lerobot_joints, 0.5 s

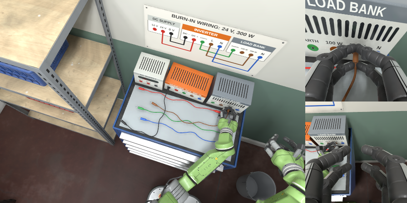R joints -2 -23 90 95 56 -145 148, 507 -191 318, 76 0 -65, 0 -100 0, 18, tips 18 -17 146, 18 17 147, -18 17 146, -18 -17 147. L joints -32 6 29 72 -18 -59 149, 686 -54 56, 90 -6 -42, -1 -99 12, 0, tips 19 4 146, 18 -5 147, -18 -9 145, -18 8 145. Torso joints 766. Base. Camera 212 238 1141, 35 10 -93, 30 -95 1
{"right_j1.pos": -1.9, "right_j2.pos": -22.9, "right_j3.pos": 89.6, "right_j4.pos": 94.6, "right_j5.pos": 56.2, "right_j6.pos": -145.2, "right_j7.pos": 148.4, "right_grip.pos": 14, "right_thumb_x.pos": 18.4, "right_thumb_y.pos": -16.7, "right_thumb_z.pos": 146.3, "right_index_x.pos": 18.4, "right_index_y.pos": 17.1, "right_index_z.pos": 146.8, "right_middle_x.pos": -18.4, "right_middle_y.pos": 16.8, "right_middle_z.pos": 146.5, "right_ring_x.pos": -18.4, "right_ring_y.pos": -16.9, "right_ring_z.pos": 146.5, "left_j1.pos": -31.8, "left_j2.pos": 6.4, "left_j3.pos": 28.7, "left_j4.pos": 71.9, "left_j5.pos": -18.1, "left_j6.pos": -58.6, "left_j7.pos": 149.3, "left_grip.pos": 0, "left_thumb_x.pos": 18.8, "left_thumb_y.pos": 3.7, "left_thumb_z.pos": 146.2, "left_index_x.pos": 18.4, "left_index_y.pos": -5.3, "left_index_z.pos": 146.9, "left_middle_x.pos": -18.4, "left_middle_y.pos": -9.0, "left_middle_z.pos": 145.1, "left_ring_x.pos": -18.4, "left_ring_y.pos": 7.6, "left_ring_z.pos": 144.8, "t1.pos": 765.8, "forward.pos": 0.0, "left.pos": 0.0, "turn_left.pos": 0.0}

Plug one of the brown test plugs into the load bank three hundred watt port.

{"right_j1.pos": -2.0, "right_j2.pos": -23.1, "right_j3.pos": 89.7, "right_j4.pos": 94.6, "right_j5.pos": 56.2, "right_j6.pos": -145.3, "right_j7.pos": 148.5, "right_grip.pos": 14, "right_thumb_x.pos": 18.4, "right_thumb_y.pos": -16.6, "right_thumb_z.pos": 146.2, "right_index_x.pos": 18.4, "right_index_y.pos": 17.2, "right_index_z.pos": 146.9, "right_middle_x.pos": -18.4, "right_middle_y.pos": 16.6, "right_middle_z.pos": 147.1, "right_ring_x.pos": -18.4, "right_ring_y.pos": -16.7, "right_ring_z.pos": 147.1, "left_j1.pos": -33.7, "left_j2.pos": 7.3, "left_j3.pos": 28.5, "left_j4.pos": 70.9, "left_j5.pos": -22.5, "left_j6.pos": -61.4, "left_j7.pos": 148.1, "left_grip.pos": 0, "left_thumb_x.pos": 18.7, "left_thumb_y.pos": -25.1, "left_thumb_z.pos": 126.4, "left_index_x.pos": 18.4, "left_index_y.pos": 36.7, "left_index_z.pos": 113.9, "left_middle_x.pos": -18.4, "left_middle_y.pos": 29.7, "left_middle_z.pos": 118.2, "left_ring_x.pos": -18.4, "left_ring_y.pos": -30.6, "left_ring_z.pos": 117.8, "t1.pos": 765.7, "forward.pos": 0.1, "left.pos": 0.2, "turn_left.pos": 0.0}
